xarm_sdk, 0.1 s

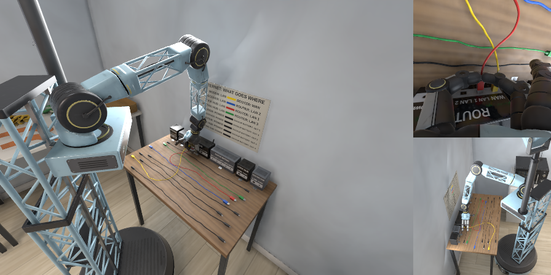R 492 444 39, -18 16 -97, -62 75 24, 0, tips 0 -14 158, 30 106 170, 0 8 160, -30 106 170. Base. Camera 323 -640 881, 22 81 -55, 97 -23 5
arm.set_servo_cartesian([491.7, 444.2, 39.3, 166.4, -2.1, -140.1])
arm.set_gripper_position(0)
arm.move_thumb(0.0, -13.8, 157.8)
arm.move_index(30.3, 105.9, 170.3)
arm.move_middle(0.0, 8.2, 159.8)
arm.move_ring(-30.3, 105.9, 170.2)
base.move(0.0, 0.0, 0.0)

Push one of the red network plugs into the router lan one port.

arm.set_servo_cartesian([495.4, 448.0, 39.1, 168.2, 1.3, -138.9])
arm.move_thumb(0.0, -10.3, 155.8)
arm.move_index(30.3, 100.8, 173.4)
arm.move_middle(0.0, 4.1, 157.8)
arm.move_ring(-30.3, 100.9, 173.3)
base.move(0.1, 0.0, 0.0)
